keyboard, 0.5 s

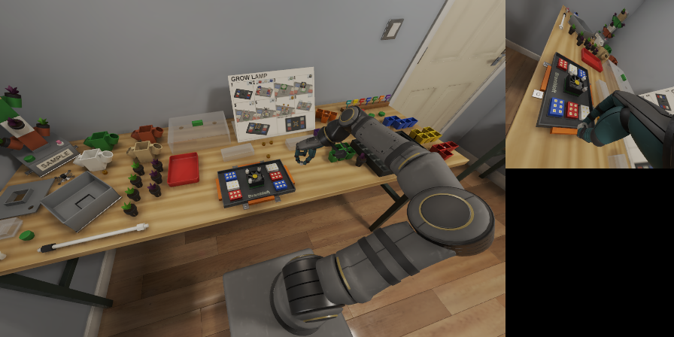R 178 483 472, 0 100 0, -94 0 35, 1, tips 13 29 104, 13 49 105, 5 37 54. Base. Camera 604, 0 74 67, 100 0 0

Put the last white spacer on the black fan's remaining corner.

> a106 f7 s15 q12 x1
